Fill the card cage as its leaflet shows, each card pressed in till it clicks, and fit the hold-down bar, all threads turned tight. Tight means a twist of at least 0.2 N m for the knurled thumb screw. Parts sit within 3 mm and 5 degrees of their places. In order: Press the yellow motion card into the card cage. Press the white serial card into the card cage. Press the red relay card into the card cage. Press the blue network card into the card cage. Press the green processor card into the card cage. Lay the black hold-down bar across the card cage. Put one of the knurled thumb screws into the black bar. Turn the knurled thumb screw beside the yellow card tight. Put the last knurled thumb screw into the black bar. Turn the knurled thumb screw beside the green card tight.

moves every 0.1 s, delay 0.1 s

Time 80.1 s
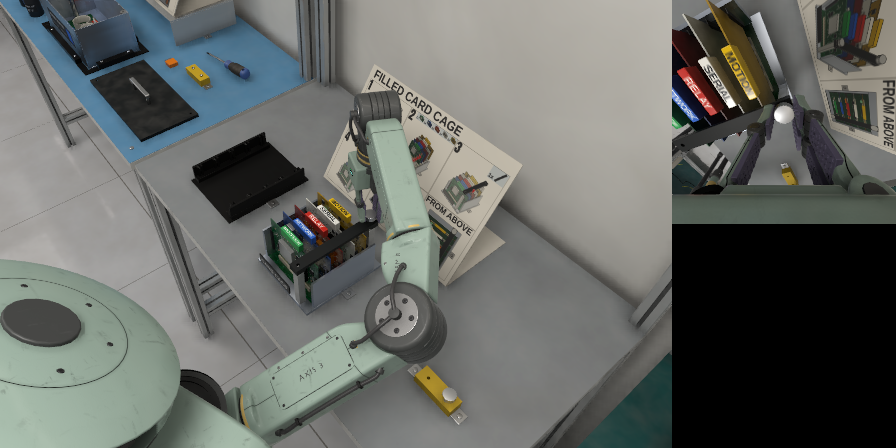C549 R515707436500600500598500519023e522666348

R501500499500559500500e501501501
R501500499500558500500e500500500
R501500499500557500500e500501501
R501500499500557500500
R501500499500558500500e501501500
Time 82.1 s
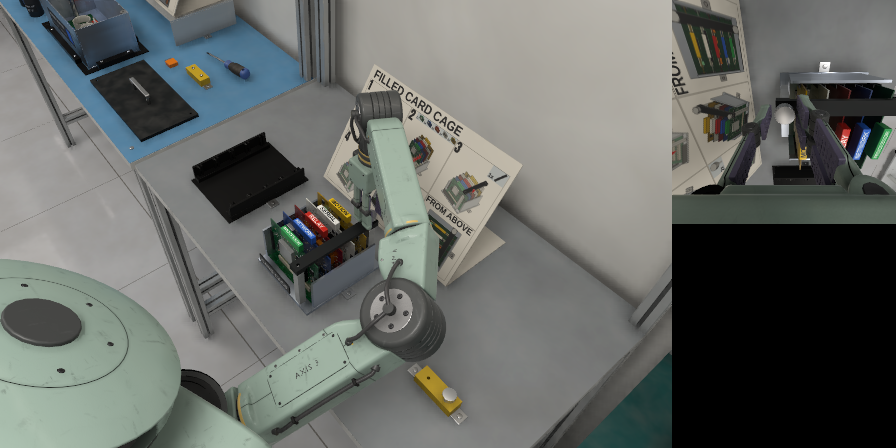C549 R516707436500600500428500431032e521663348

R500501500500444500500
R501501500500443500500
R500500500500443500500
R500500500500443500500e502506503
R500500500500443500500
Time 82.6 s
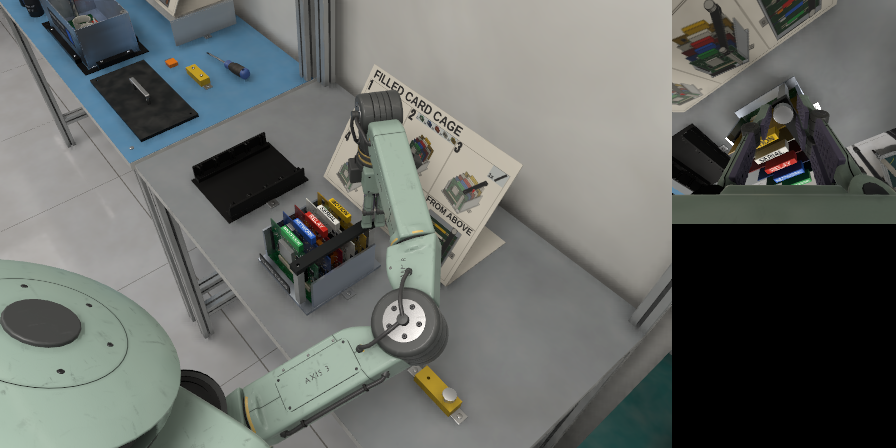C549 R516707436500600500523500403032e524671350

R500500500500443500500
R500500500500444500500
R500500500500443500500
R500500500500444500500
R500500500500444500500e501505503
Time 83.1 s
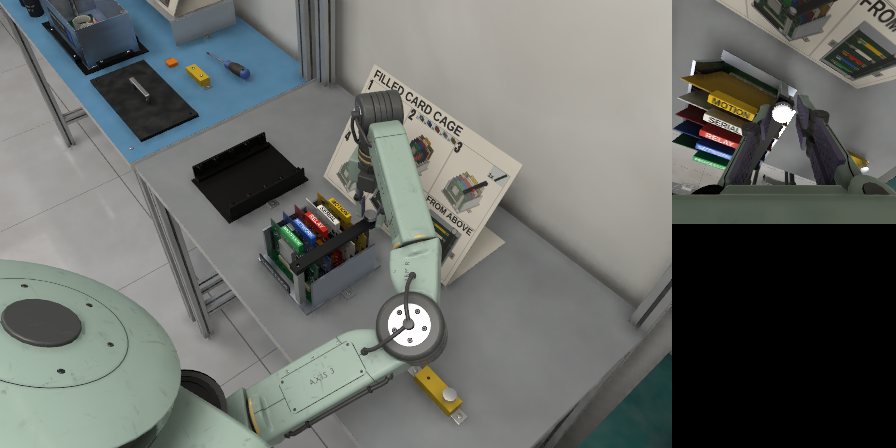C549 R516707436500600500595500470032e526675351

R500500500500443500500e499496499
R500500500500443500500e499495497
R500500500500444500500
R500501500500443500500e500499500
R500500500500444500500e499497499
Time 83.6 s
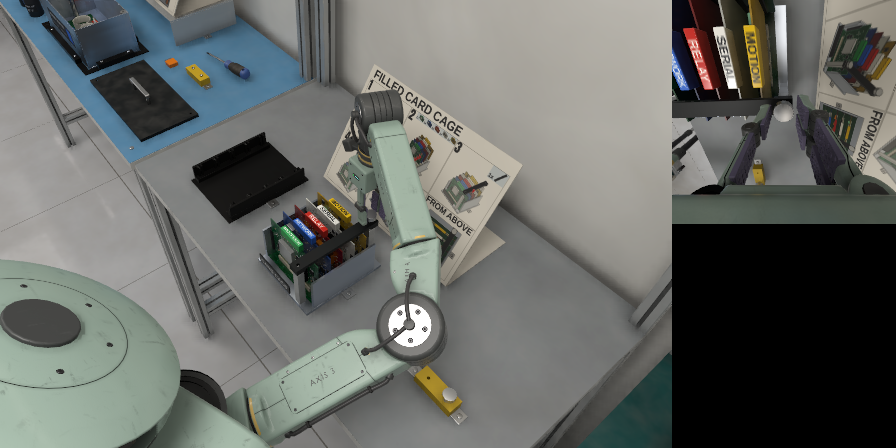C549 R516707436500600500575500566032e526676352

R500499500500443500500
R500500500500444500500e501504502
R500501500500443500500e499496500
R500500500500443500500
R500499500500444500500e500502501
